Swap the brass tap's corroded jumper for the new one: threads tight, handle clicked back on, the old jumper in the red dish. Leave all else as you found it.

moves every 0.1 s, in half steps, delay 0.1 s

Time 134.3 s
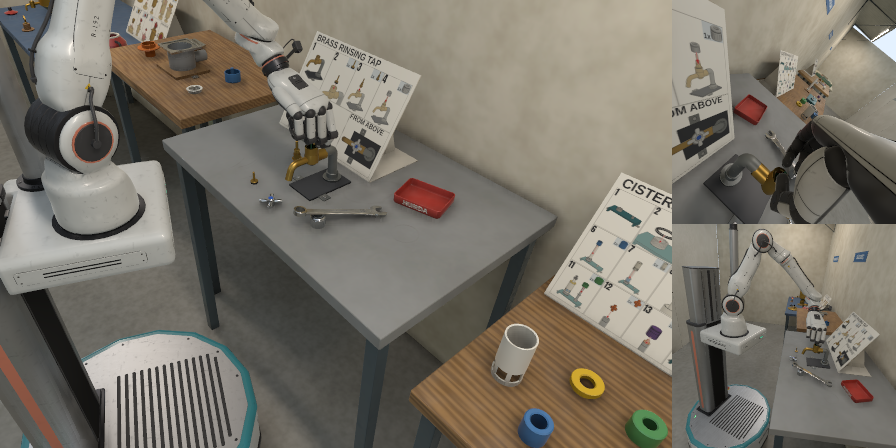C538 R485650517507600494576491435002t524550654i525584656m509562604r486557592l469556583e405524474

Rt500503501i500497501m500500502r500500502l500500502
Rt500503501l500500501
Rt500503501i500496501
Rt500503500i501495500
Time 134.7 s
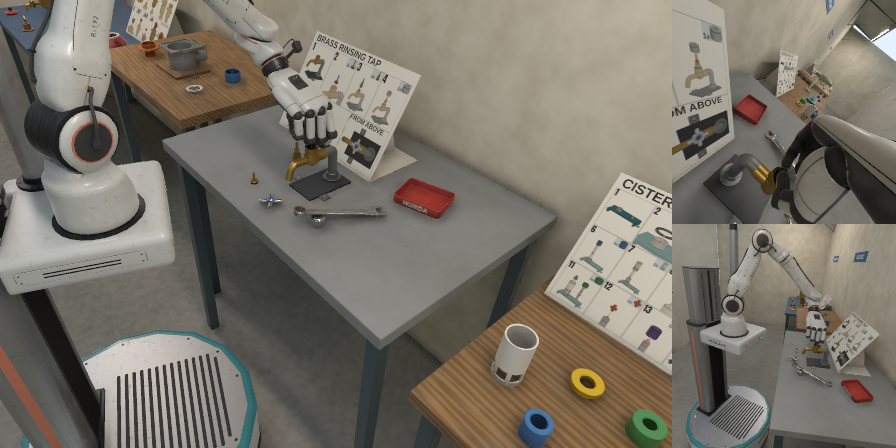C538 R485650517507600494576491435000t524553654i526581657m509562605r486557593l470556584e405524474

Rt500504500i501495500
Rt500500499i500499499
Rt500503498i500497498m500500498r500500498l500500498
Rt501505496i501495496m500499495r500500496l501500496
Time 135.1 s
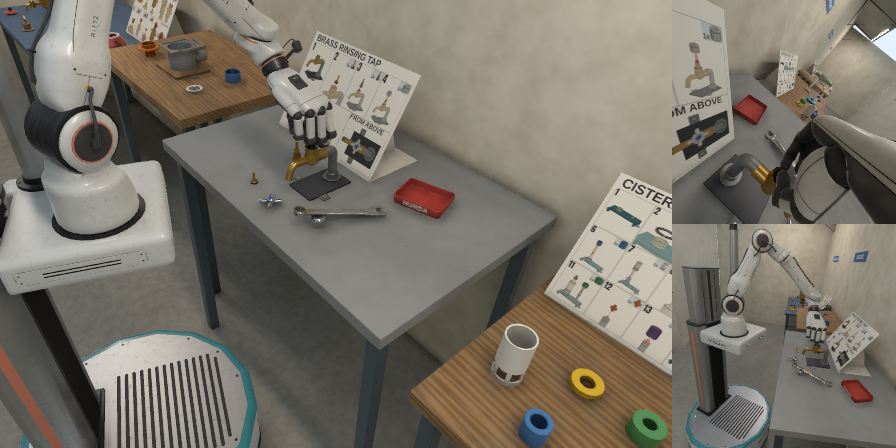C538 R485650517507600495576491435000t524554655i526578657m509562605r486557594l470555585e405524474

Rt501506497r500500496l501501496
Rt501507497i501494497m500500495r500500496l501501496
Rm500500495r500500496l501501496
Ri501495498r500501496
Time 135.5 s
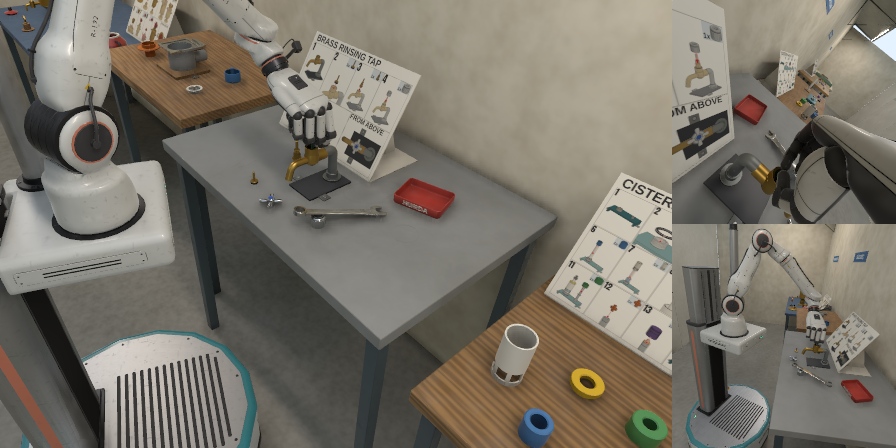C538 R485650517507600494576491435000t524554654i526577656m509561600r486557589l470556580e405524474

Rm500500496r500501496l500501497
Rm500500496r500501496l500501497
R500496498
R500484498m500501496r499501497l500501497
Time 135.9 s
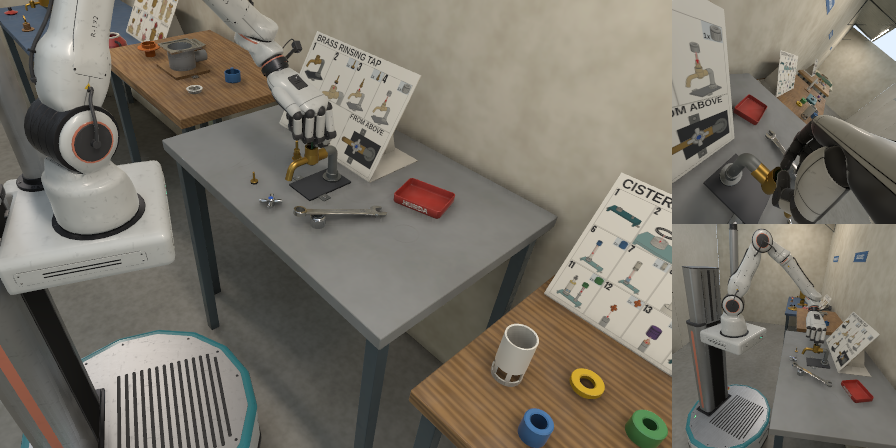C538 R485650517507600494576491435000t524554654i527577656m509561594r486558584l470558576e405524474

R500468498
R500456496m500502498r499502498l500501498
R506454496
R528468491502500494500
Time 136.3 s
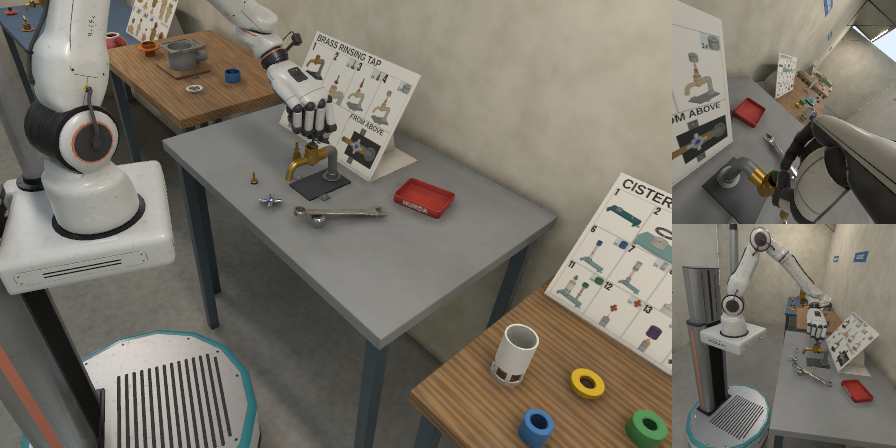C538 R485644517507600495576491435000t524555654i527577656m509563590r486559581l469559573e403522471

R554488485506500488500m500501499r500502499
R579514478508500484500
R593530474508498482500
R597538474510498480500
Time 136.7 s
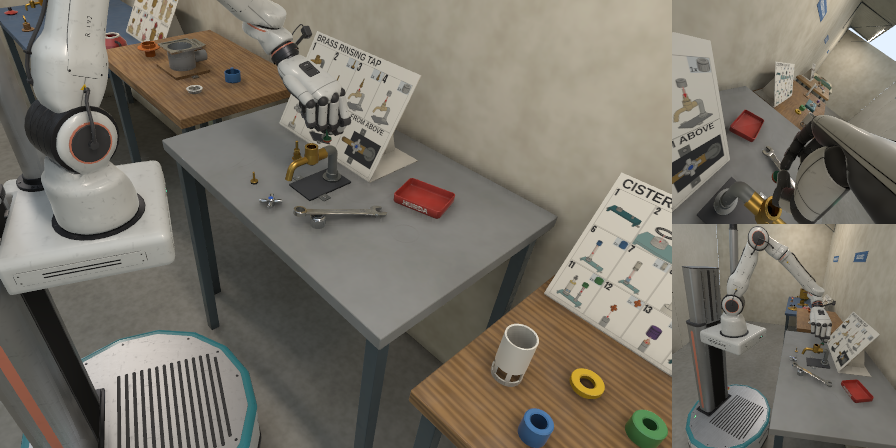C538 R497641515514599498575489435000t524555654i527577656m509564589r486561580l469559572e405522469

R599538474511500478500
R597536474511500476500
R597536474511498476500
R595538474511498476500
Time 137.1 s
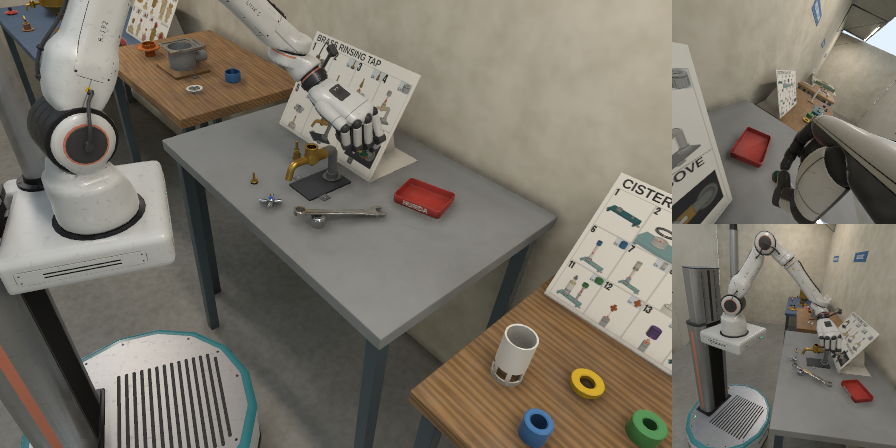C538 R519649510527596505573483434000t524555654i527577656m509564589r486561580l469559572e416527473

R595538476511500476500
R595538476511500476500
R593536476511500476500
R574530480510500480500
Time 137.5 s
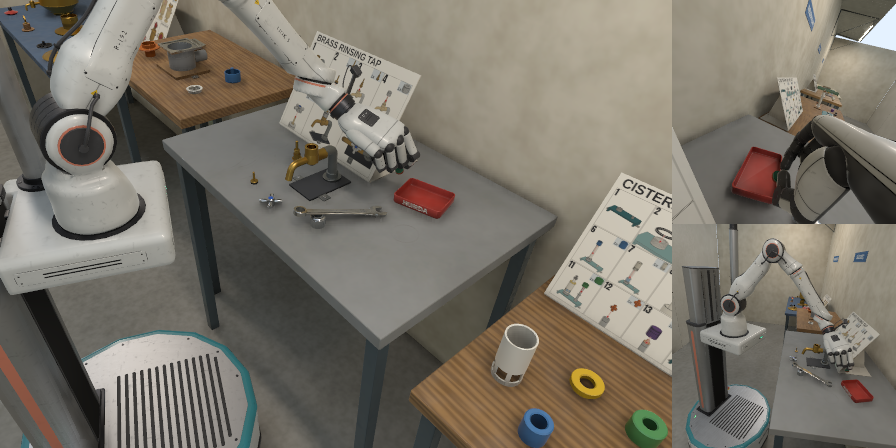C538 R541657506540591513571477433000t524555654i527577656m509564589r486561580l469559572e429535475

R550520485506500486500
R524508493504500490500
Rt502507497
hold
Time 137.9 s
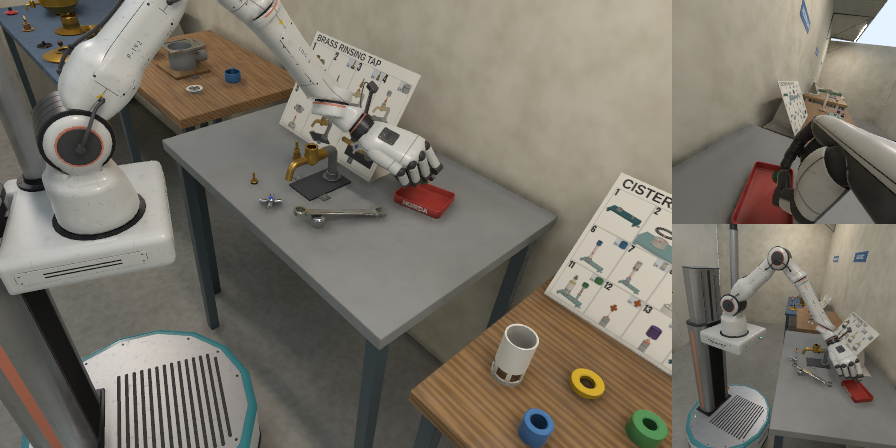C538 R554662503549586517569474432000t524555654i527577656m509564589r486561580l469559572e437541476

hold
hold
hold
hold
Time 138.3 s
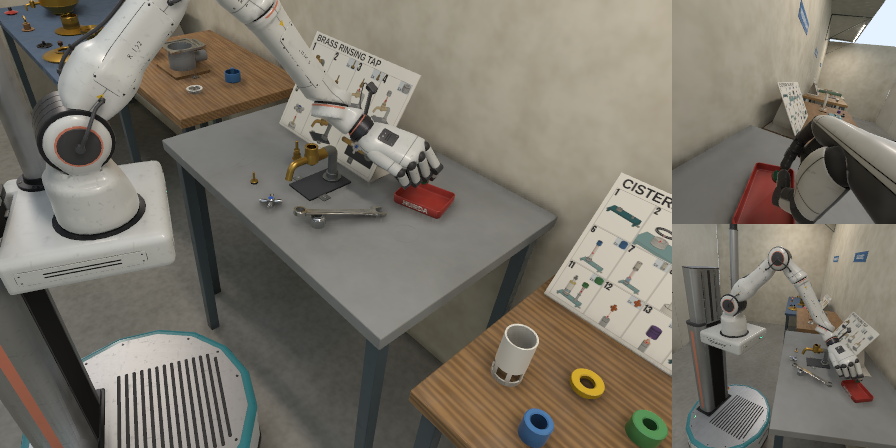C538 R554662503550585517569474432000t525555654i527577656m509564589r486561580l469559572e437542476

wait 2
R496514512500498500500
R495532524500496500500
R496546520
R498546508500498500500t501505498i500496499
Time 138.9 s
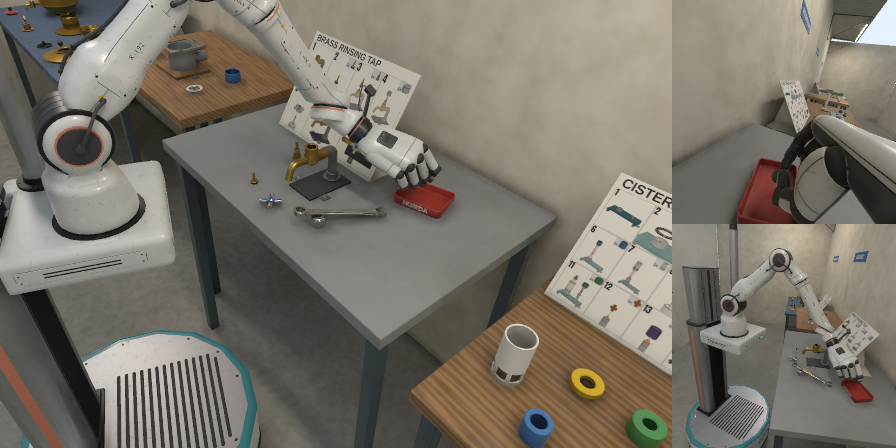C538 R553665506549585518570474433000t525555654i527577656m509564589r486561580l469559572e438544478

R498538500t500502499i500499499
R498524498t500499500i500501500
R498510498t500499500
Rt500498500i500501500
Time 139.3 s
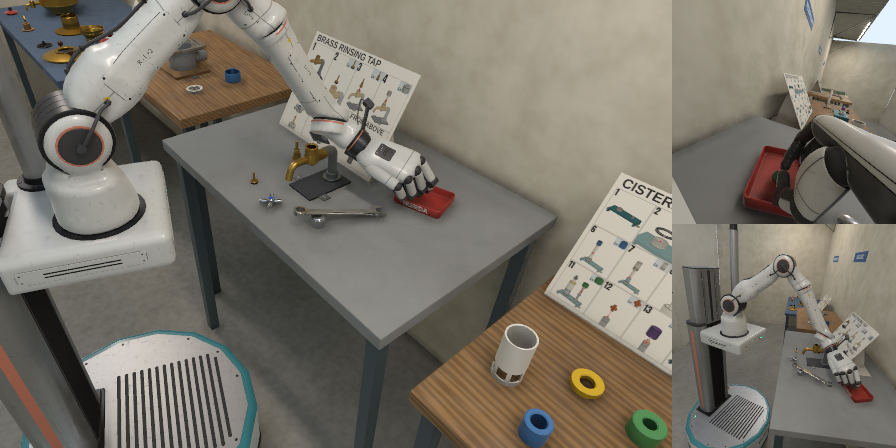C538 R553674507549585518570474434000t525555654i526579657m509564589r486561580l469559572e442549480

Rt500496500i500502499
Rt499492500i499506499m500499502r500499502l500499502
Rt499488502i499509500m500499508r500500505
Rt499487502i499506500m500499508r500499506l501497507
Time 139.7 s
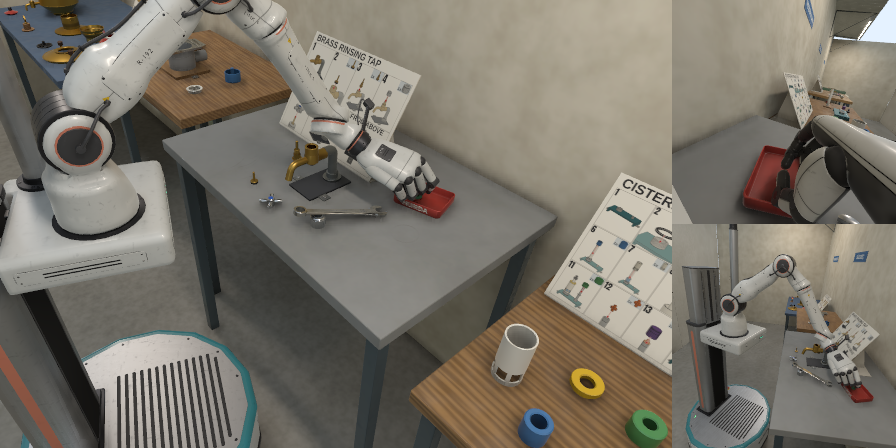C538 R553674507549585519570475434000t525554653i526582656m509564589r486561580l469559572e442549480

R496504500t498489502m499500509r500495506l501498505
R496498500m499499508r500496506l501497505
R490480498m500500503r500499506l501498504
R482458496t499501501i500498501m500499505r500501506l501500506
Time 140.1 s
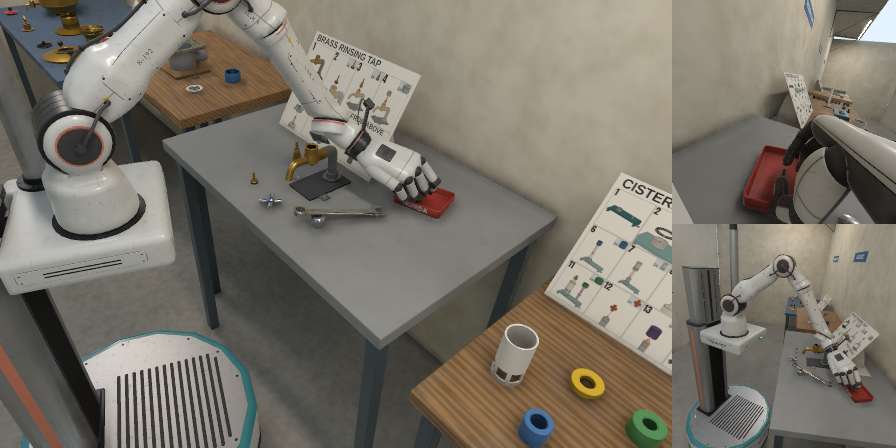C538 R553674507549585519570475434011t525543654i525588656m509562601r486556588l469555579e442549480

R474438495t500506499i500499500m500500503r500501503l500501503
R462434497500498500500t501509498i500497499m500500499r500500498l500502499
R442432503500496500500t501501500i500499500m500500501r500500501l500500501
R422430508500494498500t500501499i500497499m500500501r499500500l501500500
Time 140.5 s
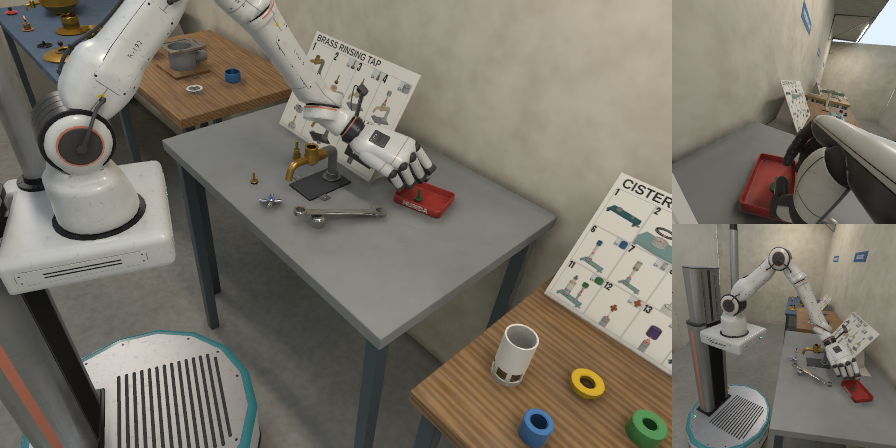C538 R548663507549585519570474434007t524546654i525587656m509562604r486557593l469556583e435540477

R414430512500492498500t500502499i501495498m500500497r500501497l501501497
R412432510502492500500t500499500i500499500m500500501r500500501l500500501
R410430510502492500500t500501500i500499500m500500501r500500501l500500501
R410430512502492500500t500500501i499502501m500500503r500500503l500500502
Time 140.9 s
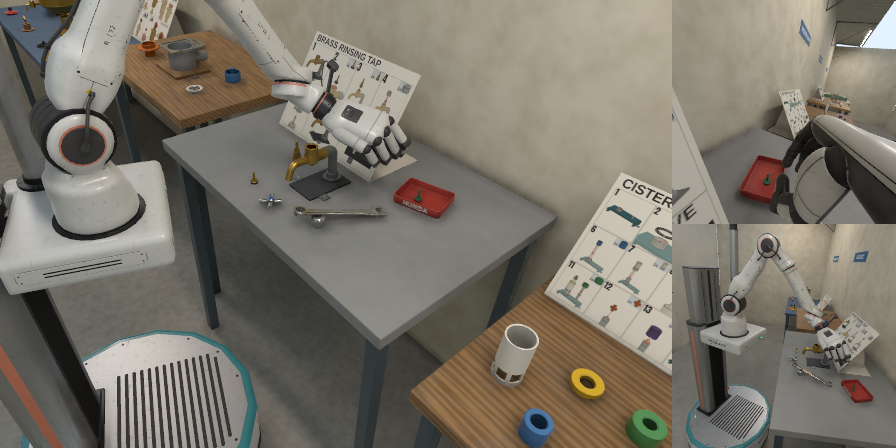C538 R530648509550584522573473438004t525548653i526584655m509561602r486558591l470556582e418528471

R412434512500492500500r500500501l501500501
R408438512500492502500t500500501
R402452512498492504500
R398472514494492508500
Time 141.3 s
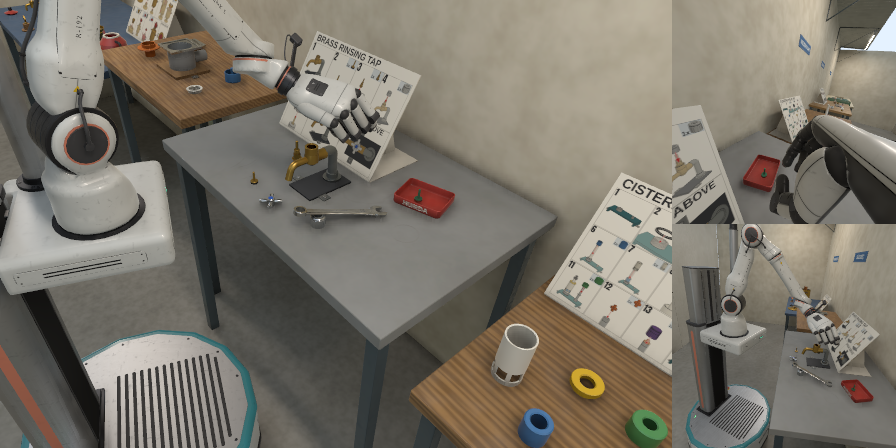C538 R511634512550583525576472441005t525548654i525586656m509561605r486557594l470556585e400519460

R396498516490492512500
R398522514488492516500
R406546512486492520500
R412560512483494522500
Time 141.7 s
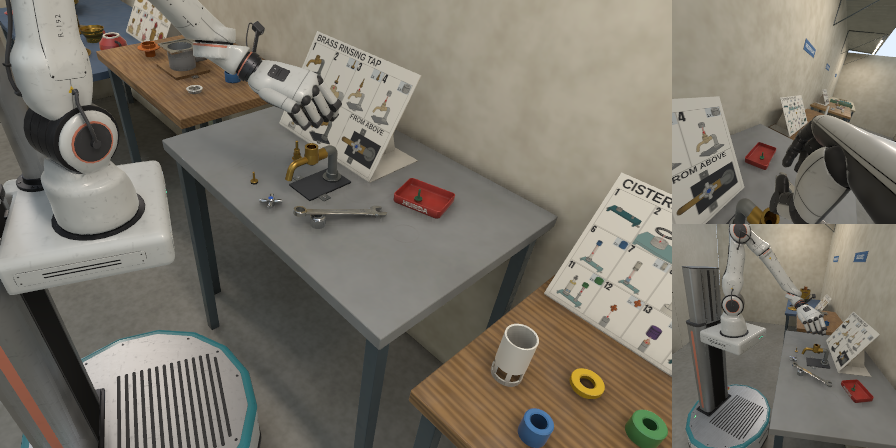C538 R488632515543588521581473447005t525547655i525586656m509561605r486557594l470555585e389517453

R416568514481494524500
R416572512481494524500
R418572510483494524500
R418572510483492526500
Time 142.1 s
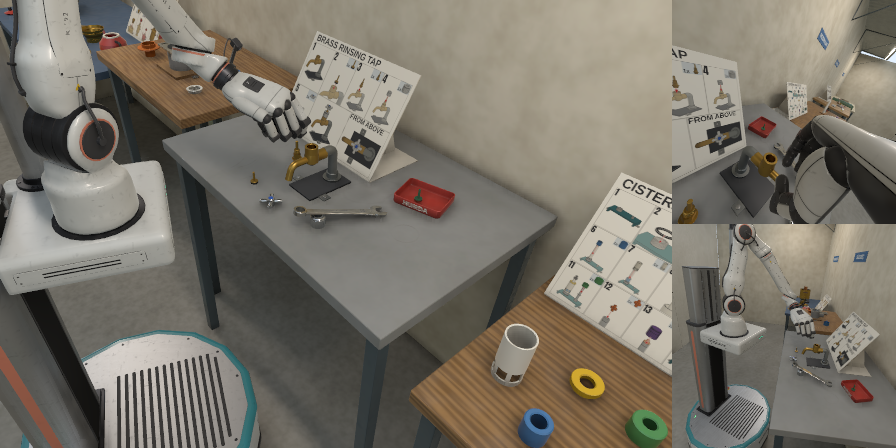C538 R469647517530595511586478453005t525547655i525586656m509561605r486557594l470555585e390517459

R418570512483492526500
R422566512485494524500
R436554509490496520500
R454538505492496516500
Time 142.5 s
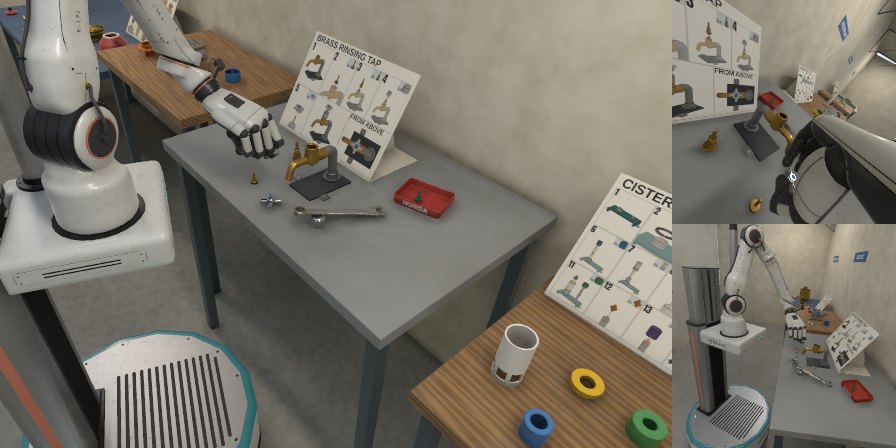C538 R450662519515599500590486459005t525547655i525586656m509561605r486557594l470555585e391520470

R476520501
R492506500
hold
hold
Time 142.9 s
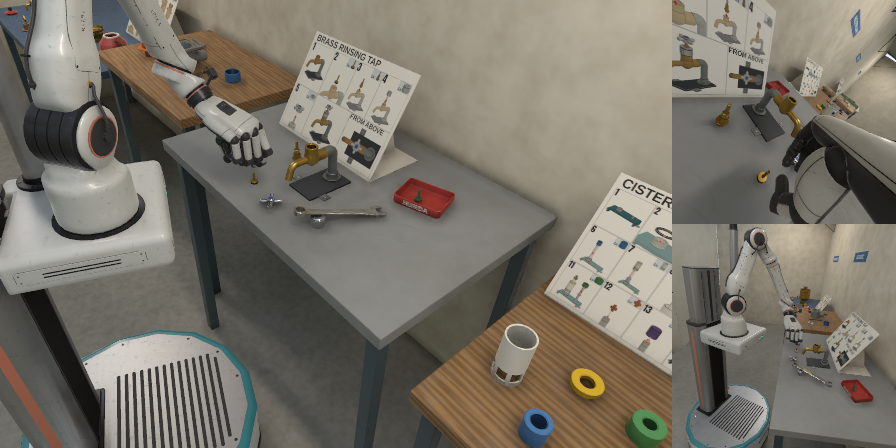C538 R444667519510599496592490461005t525547655i525586656m509561605r486557594l470555585e391521474

R508512506500500504500
R516524512
R518530510502500502500
R514528506t500502500i500498500
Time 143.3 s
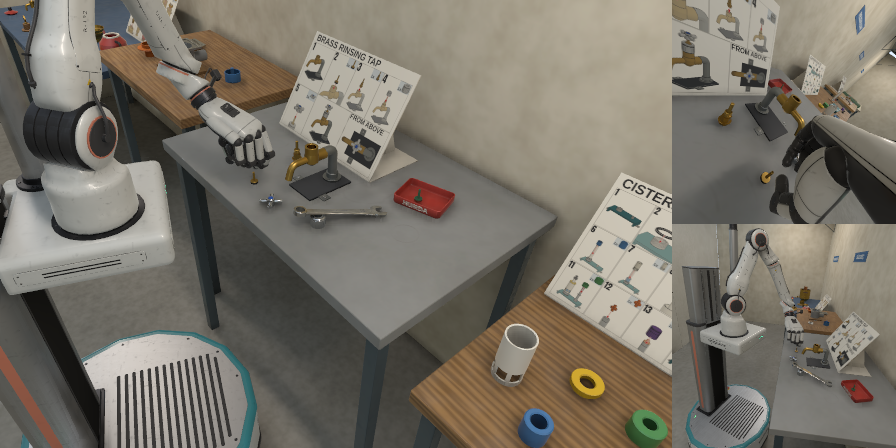C538 R445670521507600496592492462005t525547655i525586656m509561605r486557594l470555585e393523477

R508528502t500503499i500498499r500500499l500500499
R502524500t500501500i500498500r500499500l500499500
R500514500t500502499i500498499r500500499l500500499
Rt499500500i500500501r500500501l500500501
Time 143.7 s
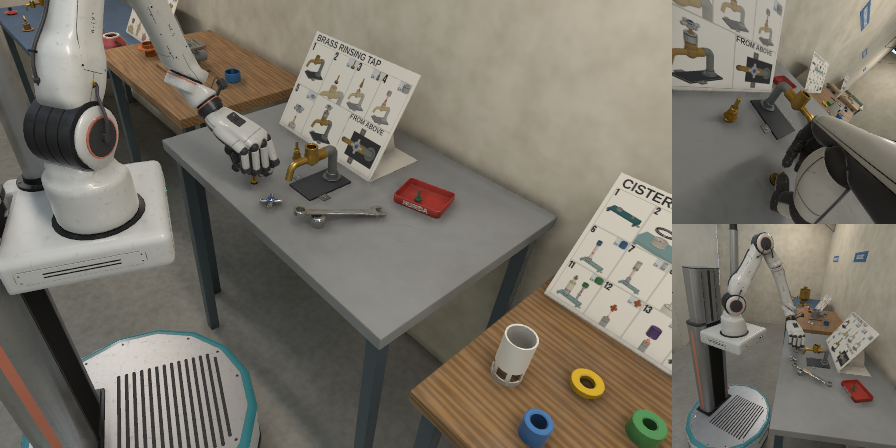C538 R447676522507600496592492461002t525549654i525585656m509561605r486557594l470555584e395526483

R500498498
Rt500501501i500498501
Rt500504501i500495500
Ri500494499r500500499
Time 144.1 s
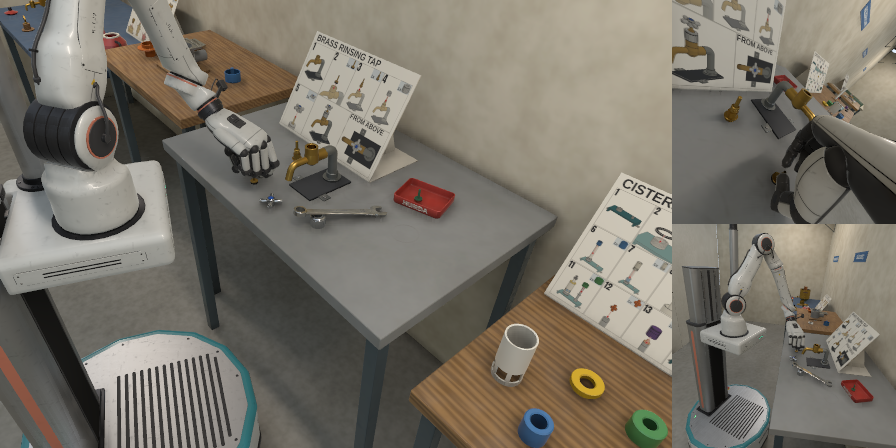C538 R447677522507600497592492461002t524550654i525584657m509561605r486557594l470555585e395526483

Rt500504500i501494500
Rt500504500i501495500
Rt500499499i500499499
Rt500502498i500498498m500501499r500500499l501500499
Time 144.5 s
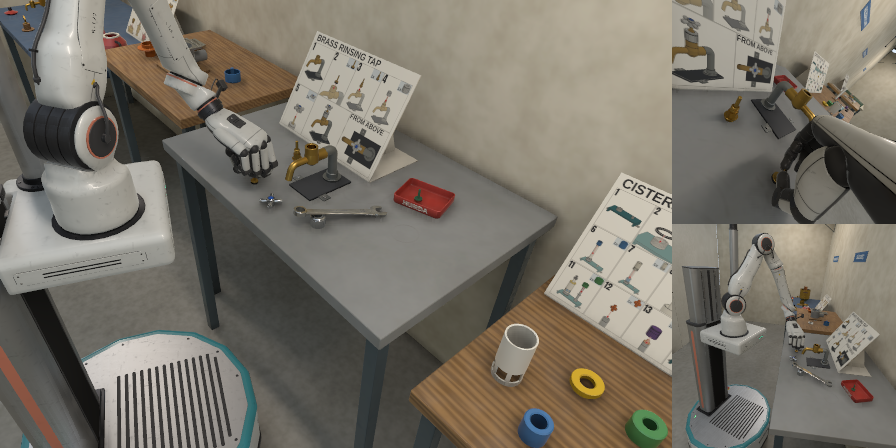C538 R447677522507600497592492461000t524554655i526578658m509561605r486557594l470555585e395526483

Rt501504497i501496497m500500496r500500496l501500496
Rt501507497i501494497m500500495r500500496
Rt501506497m500500495r500500496l501501496
Rm500500495r500500496l501501496
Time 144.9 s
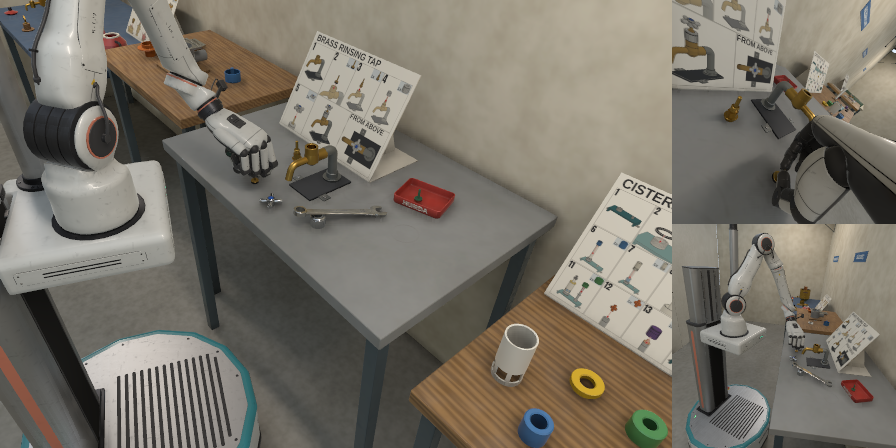C538 R447677522507600497592492461000t524555654i527577656m509562601r486557590l470555582e395526483

Rm500500496r500500496
Rt501506498m500500496r500501496l500501497
R500496498m500500496r500501496l500501497
R500482498m500500496r499501496l500501497
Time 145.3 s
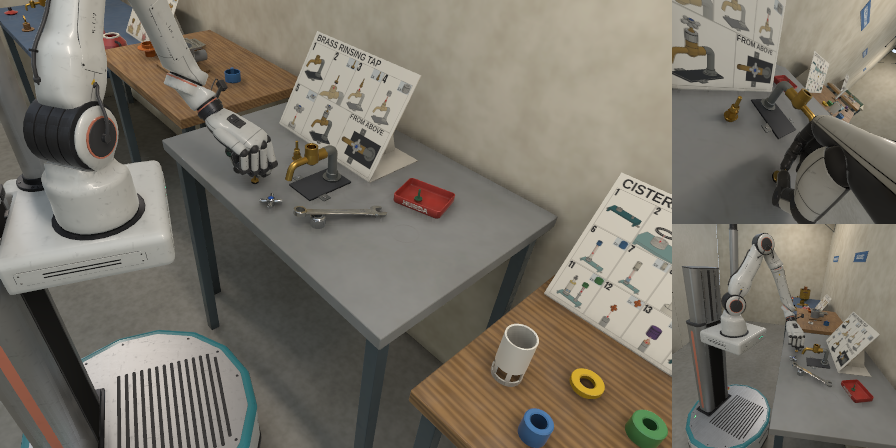C538 R447677522507600497592492461000t524555654i526577656m509562596r486557586l470557577e395526483

R500464498m500500496r499501496l500501497
R504448496
R514436494500502500500m500502498r500502498l500501498
R532428489500506500500
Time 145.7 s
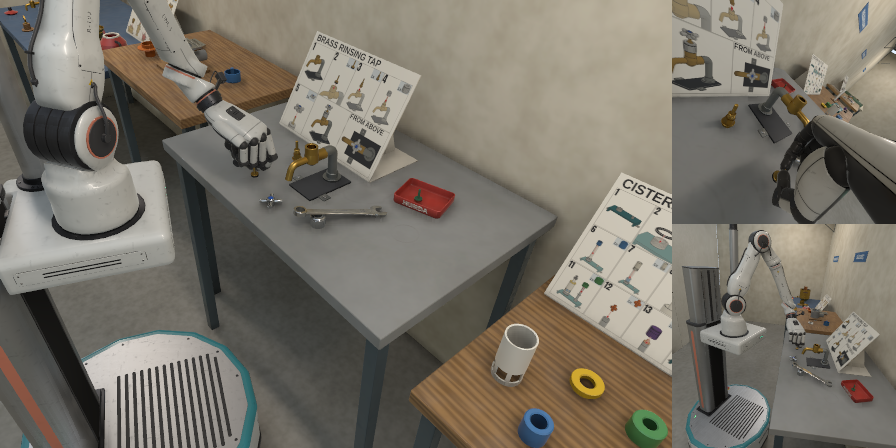C538 R448670522507600497592492461000t524555654i526577656m510562591r486558581l469558574e393523477

R546424481500510502500
R554424479500510502500m500501499r499502499
R558424479498510500500
R567434476498514498500
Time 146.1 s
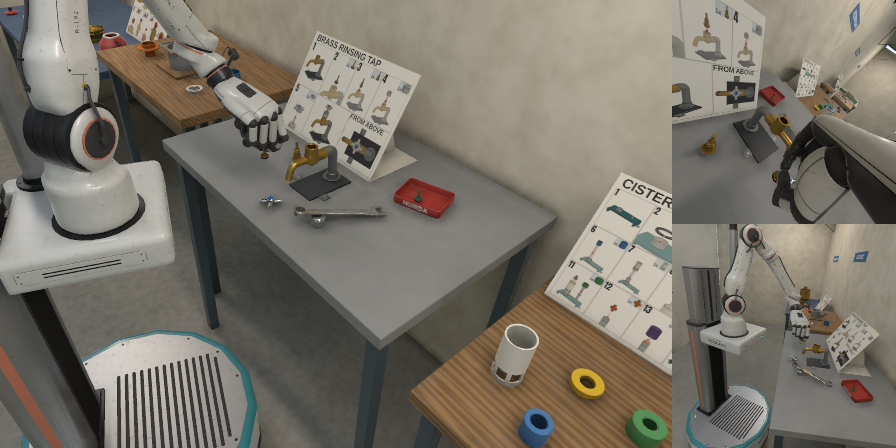C538 R457654519506600497590493456000t524555654i526577656m510564589r486560580l469559572e392519464

R575446474498516498500
R581464472498516498500
R579482472500514498500
R559504477500512498500
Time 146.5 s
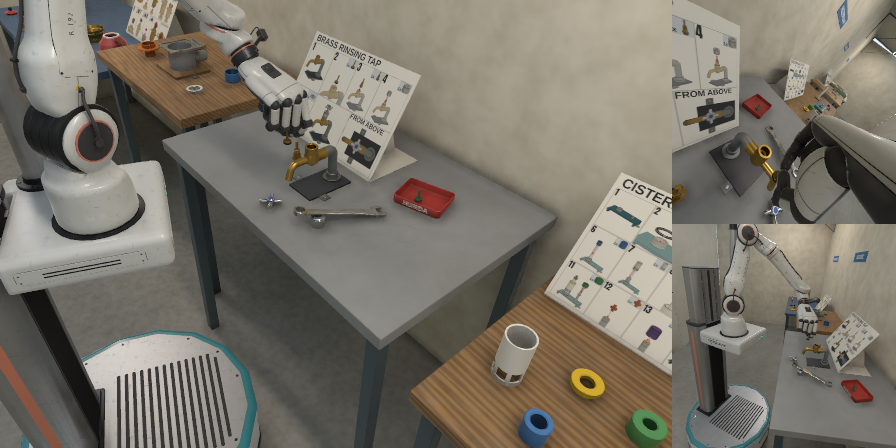C538 R472642514505600496585493447000t524555654i526577656m510565589r485561579l469559572e394518460

R536516485
R514514494
hold
hold
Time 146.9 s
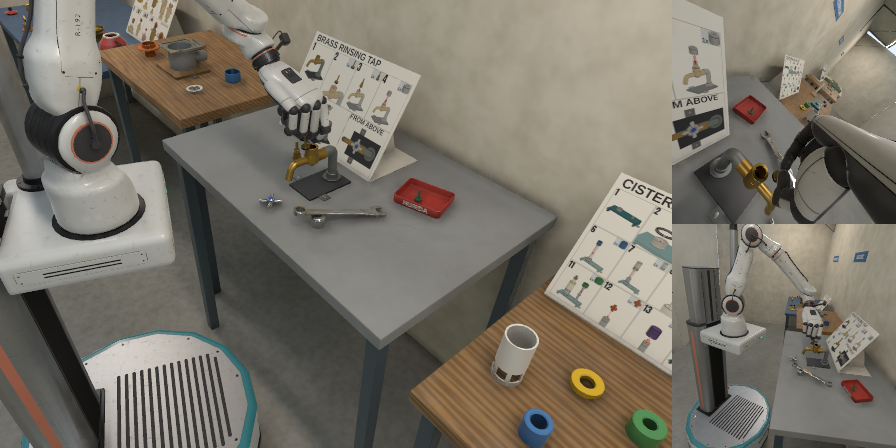C538 R481644511505600496582494443000t524555654i526577656m510565589r485561579l469559572e398519463

hold
R510500512498502500500
R519500526496502500500
R519504528496500502500
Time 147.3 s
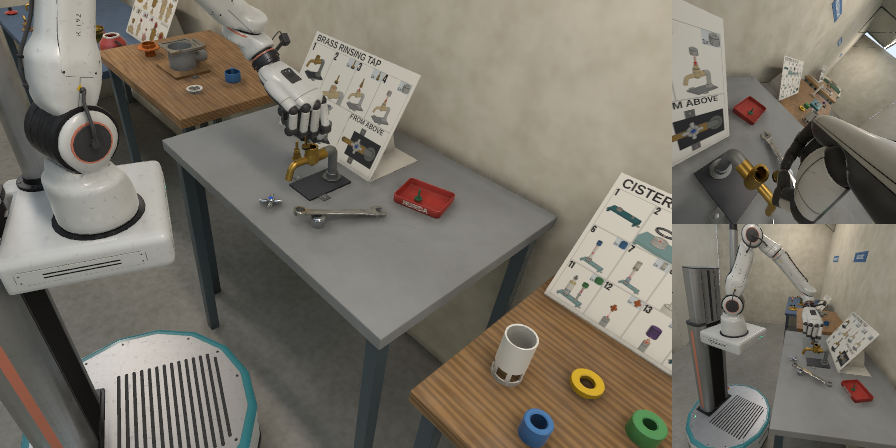C538 R482644512506600495581493442000t524555654i526577656m510565589r485561579l469559572e399520465

R514508518
R506506508
hold
hold
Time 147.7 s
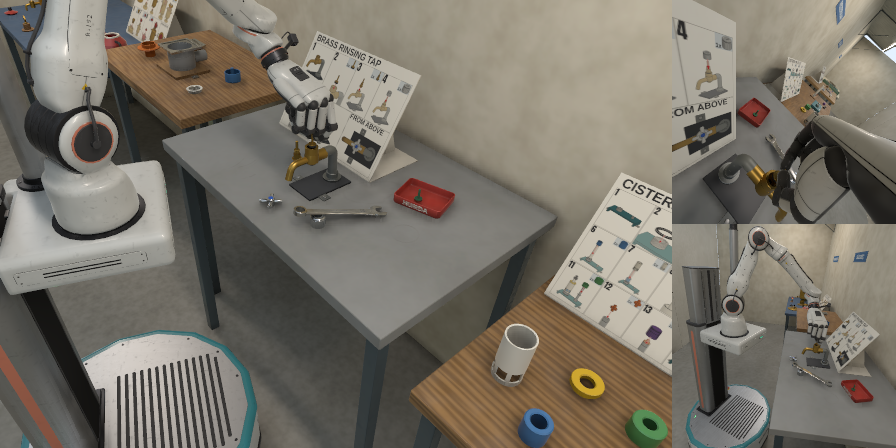C538 R485645517505600493581492442000t524555654i526577656m510565589r485561579l469559572e403522470

hold
R500500496
R500504496
R498508498
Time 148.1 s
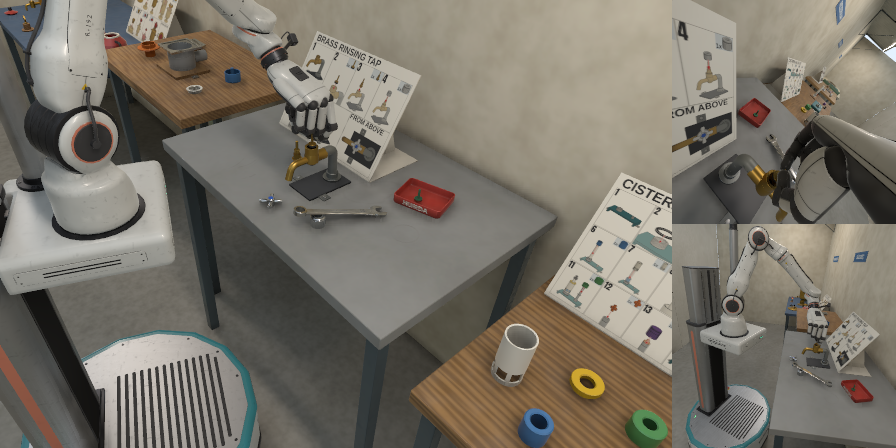C538 R485645517505600493581492442000t524555654i526577656m510565589r485561579l469559572e402522470

R498510498
R498510498
R500496496
hold
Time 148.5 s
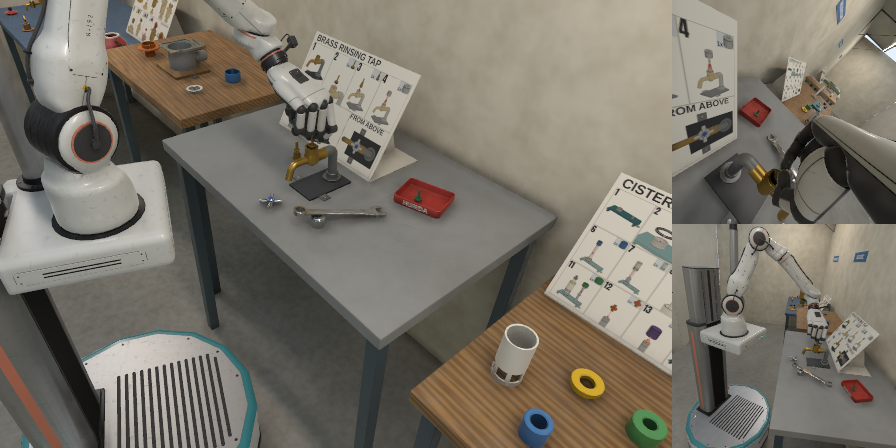C538 R485646517505600493581492443000t524555654i526577656m510565589r485561579l469559572e403522471

hold
R498500498
hold
hold
R494488490
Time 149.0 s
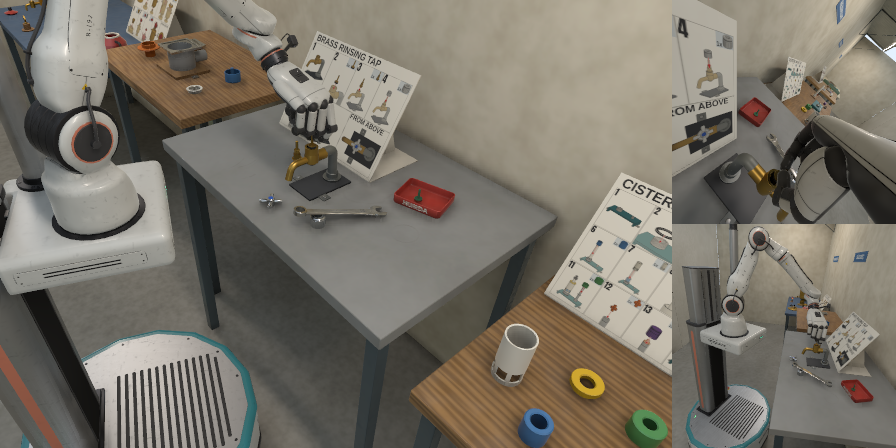C538 R485646517505600493581492442000t524555654i526577656m510565589r485561579l469559572e403522470

R486478480
R479480470
R477492465
R485498476
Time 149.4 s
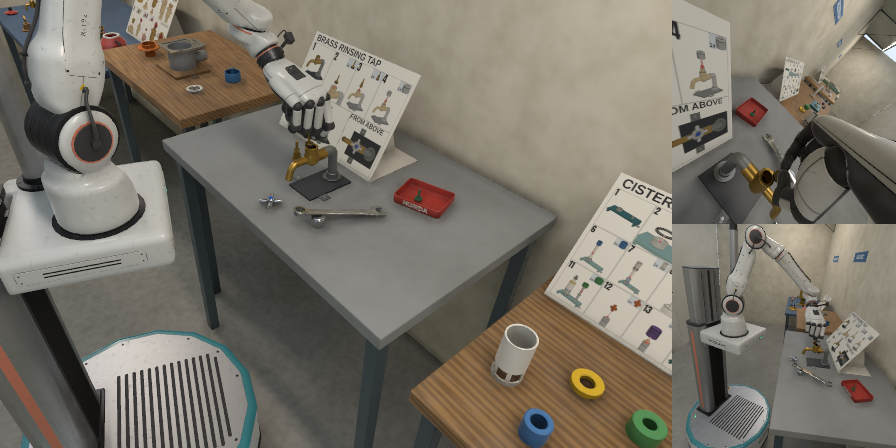C538 R483643513505600493581492442000t524555654i526577656m510565589r485561579l469559572e400520466

hold
hold
hold
R506500510
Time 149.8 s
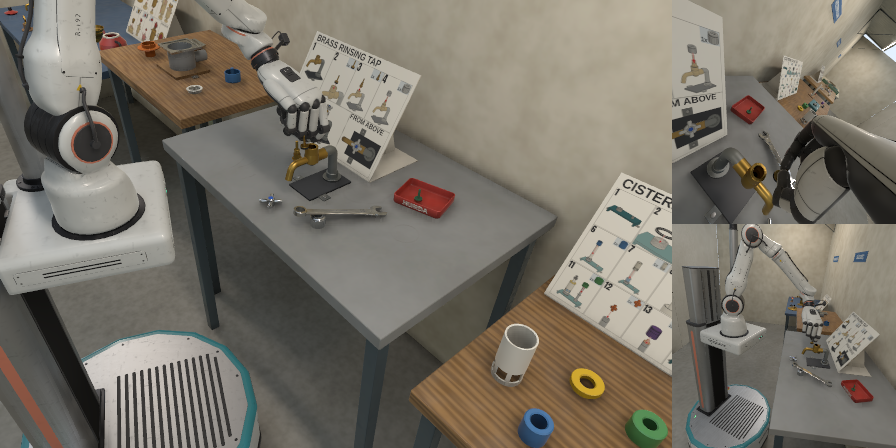C538 R481643510505600494581492443000t524555654i526577656m510565589r485561579l469559572e398519464

R514500520500500498500
R517502526500500496500
R517502524502498496500
R512506516
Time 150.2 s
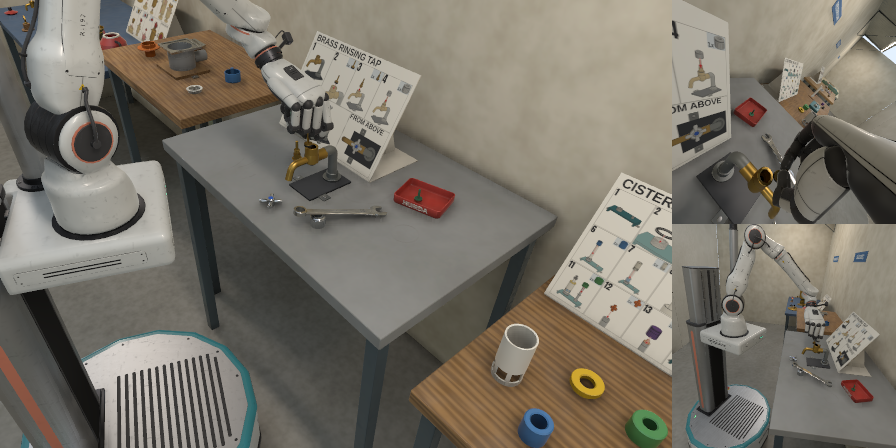C538 R483643514506600493581491442000t524555654i526577656m510565589r485561579l469559572e400521467

R506508508
hold
R500498498502500498500
hold
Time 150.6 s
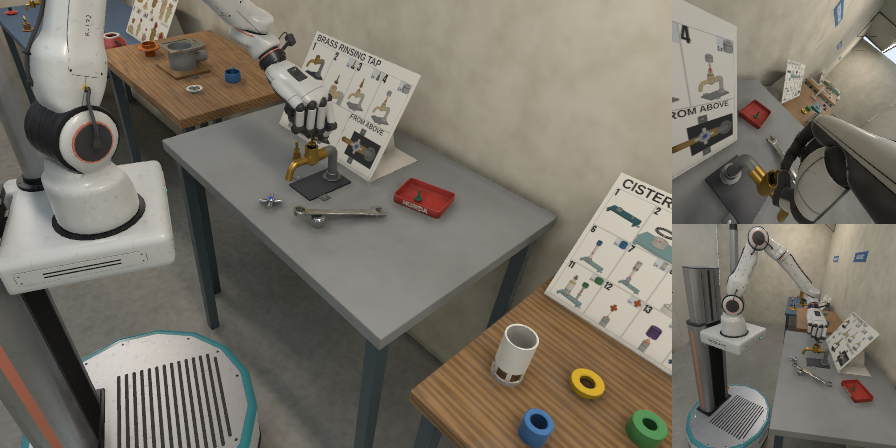C538 R485645517507600494582491443000t524555654i526577656m510565589r485561579l469559572e402522470

hold
R500500498
R500504498
R498506498
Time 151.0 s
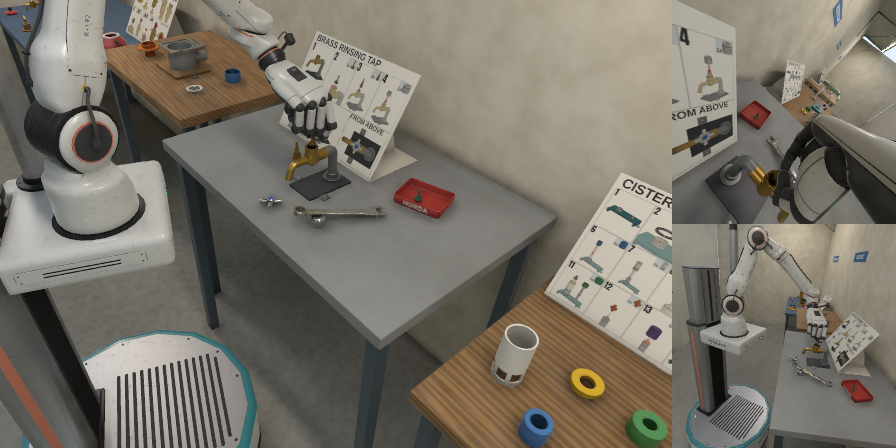C538 R485645517508600495582491443000t524555654i526577656m510565589r485561579l469559572e402522469

R498508496
R498508498
R500508498
R500498496
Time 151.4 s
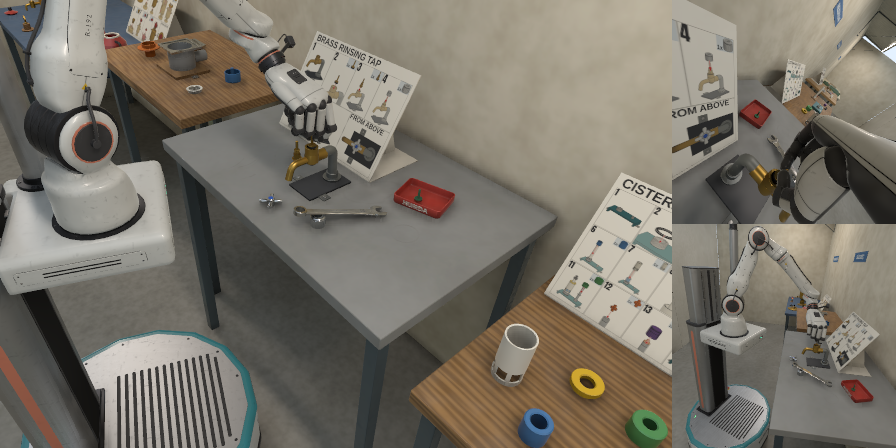C538 R485646517508600495582491443000t524555654i526577656m510565589r485561579l469559572e402522470

hold
hold
hold
hold
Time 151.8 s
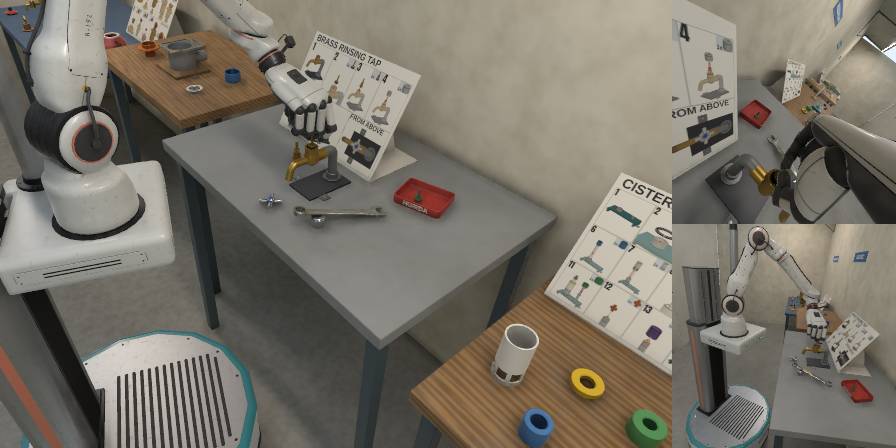C538 R485646517508600495582491443000t524555654i526577656m510565589r485561579l469559572e402522470

hold
R492488490
R486478482
R479480471
R477492465
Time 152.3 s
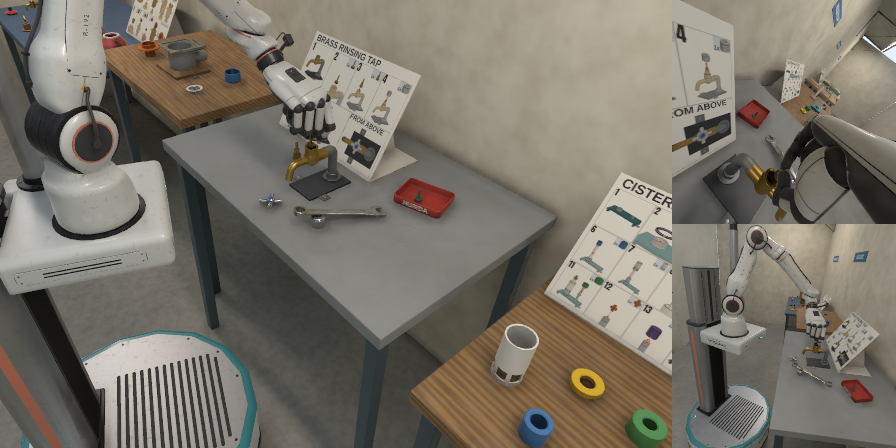C538 R484644515508600495582491443000t524555654i526577656m510565589r485561579l469559572e400521468

R485498476
hold
hold
hold
